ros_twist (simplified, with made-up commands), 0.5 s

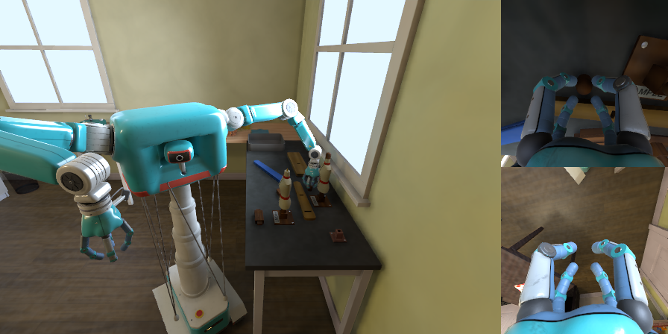R 423 -304 317, 1 -1 -100, 100 -1 1, 34, tips 0 -24 123, 24 0 123, 0 23 123, -24 0 123. L 205 713 37, 0 0 -100, 95 32 0, 35, tips 0 24 123, 24 0 123, 0 -24 123, -24 0 123. Base. Camera 947 -266 754, -72 52 -45, 58 81 1

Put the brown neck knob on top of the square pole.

right_twist: {linear: {x: 0.000, y: 0.000, z: 0.000}, angular: {x: 0.00, y: 0.00, z: 0.00}}
right_gripper: {position: 0.034}
right_thumb: {thumb_x: 0.000, thumb_y: 0.000, thumb_z: 0.000}
right_index: {index_x: 0.000, index_y: 0.000, index_z: 0.000}
right_middle: {middle_x: 0.000, middle_y: 0.000, middle_z: 0.000}
right_ring: {ring_x: 0.000, ring_y: 0.000, ring_z: 0.000}
left_twist: {linear: {x: -0.001, y: 0.001, z: -0.033}, angular: {x: 0.00, y: 0.00, z: 0.00}}
left_gripper: {position: 0.035}
left_thumb: {thumb_x: 0.000, thumb_y: 0.000, thumb_z: 0.000}
left_index: {index_x: 0.000, index_y: 0.000, index_z: 0.000}
left_middle: {middle_x: 0.000, middle_y: 0.000, middle_z: 0.000}
left_ring: {ring_x: 0.000, ring_y: 0.000, ring_z: 0.000}
cmd_vel: {linear: {x: 0.000, y: 0.000}, angular: {z: 0.000}}
